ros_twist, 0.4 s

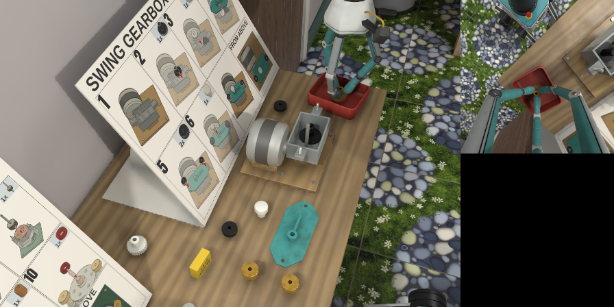R 375 -298 34, 0 0 -100, 98 18 0, 11, tips 0 -13 199, 10 5 200, -10 5 200. Camera 371 425 648, 21 -63 -75, -97 -24 -6

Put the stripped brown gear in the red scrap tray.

twist: {linear: {x: -0.001, y: 0.000, z: 0.015}, angular: {x: 0.00, y: 0.00, z: 0.07}}
gripper: {position: 0.018}
thumb: {thumb_x: 0.000, thumb_y: -0.008, thumb_z: 0.001}
index: {index_x: 0.009, index_y: 0.005, index_z: -0.001}
middle: {middle_x: -0.008, middle_y: 0.003, middle_z: -0.001}
